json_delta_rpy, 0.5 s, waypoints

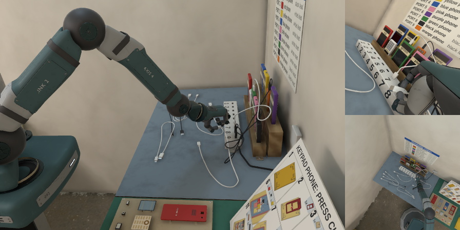R 582 410 68, 20 26 -94, 84 46 30, 4, tips 19 33 107, 19 58 108, 7 45 63. Base. Camera 601 -485 606, -19 87 -46, 98 16 -11

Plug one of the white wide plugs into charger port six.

{"arm": {"position": {"x": 16.5, "y": 37.5, "z": 14.3}, "rotation": {"roll": -21.3, "pitch": -16.1, "yaw": 23.3}, "grip": 0.00, "thumb": {"thumb_x": 1.0, "thumb_y": 19.1, "thumb_z": -11.5}, "index": {"index_x": 3.6, "index_y": -18.6, "index_z": -12.4}, "middle": {"middle_x": 0.0, "middle_y": 0.1, "middle_z": 0.0}}}
